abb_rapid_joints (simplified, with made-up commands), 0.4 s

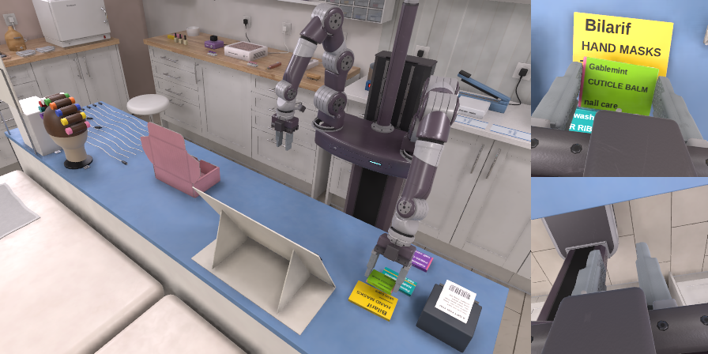R joints 22 -5 19 139 -1 27 -21, 255 -267 183, -1 0 -100, 0 -100 0, 34. L joints 15 22 53 76 53 8 -65, 526 286 62, 42 0 -91, 1 -100 0, 73. Torso joints 707. Base. Camera 1254 423 860, -65 -51 -57, -62 78 2
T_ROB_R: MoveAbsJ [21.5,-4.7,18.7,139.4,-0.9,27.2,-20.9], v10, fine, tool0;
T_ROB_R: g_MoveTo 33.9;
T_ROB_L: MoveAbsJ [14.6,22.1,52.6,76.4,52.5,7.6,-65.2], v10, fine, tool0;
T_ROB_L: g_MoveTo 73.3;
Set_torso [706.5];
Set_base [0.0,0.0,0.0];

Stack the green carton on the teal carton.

T_ROB_R: MoveAbsJ [21.6,-4.7,18.7,139.4,-0.9,27.1,-21.0], v10, fine, tool0;
T_ROB_L: MoveAbsJ [15.4,14.1,62.5,75.4,55.9,7.7,-69.1], v100, fine, tool0;
T_ROB_L: g_MoveTo 67.1;
Set_base [0.0,0.2,0.0];
